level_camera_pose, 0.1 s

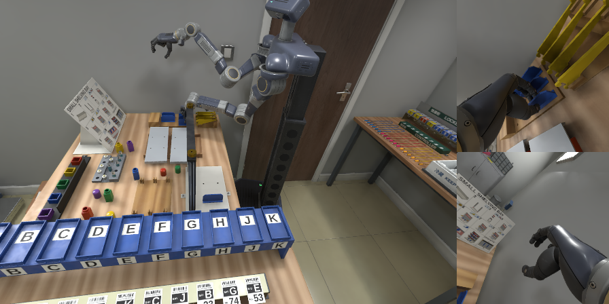R -347 356 1314, -40 88 26, -91 -40 -4, 53, tips 15 13 124, 24 81 125, 6 81 125, -10 40 66, -22 39 59. L -211 761 1295, -31 95 -4, 15 0 -99, 8, tips 15 -35 125, 24 -59 126, 6 -58 126, -10 -40 66, -21 -39 60. Base. Camera 1610, 6 61 79, 100 -10 0
R413589579460588526409460496053t500500500i500500500m500500500r500500500l500500500 L447690574469595496515500401008t500500500i500500500m500500500r500500500l500500500 B500500500

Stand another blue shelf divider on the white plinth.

Rt500501500m500501500r500501500l500500499 L447690574469595496515500401000t500495500i500506500m500504500l500500499
